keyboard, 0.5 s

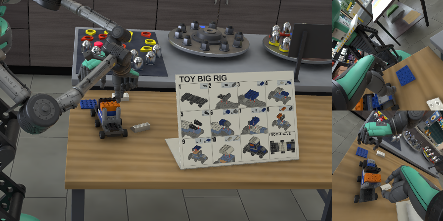R -85 824 1677, 1 100 0, 20 0 98, 12, tips 15 29 124, 16 67 126, 6 44 74, -10 40 66, -22 39 60. L -201 876 1860, 3 99 -10, 97 -1 26, 40, tips 15 -9 125, 14 -84 126, 6 -43 74, -10 -40 66, -21 -39 60. Base. Camera 969, 4 46 89, 100 -8 0

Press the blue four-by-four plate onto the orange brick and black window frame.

R> x1 L> a9 f20 w10 i5 e1 j2
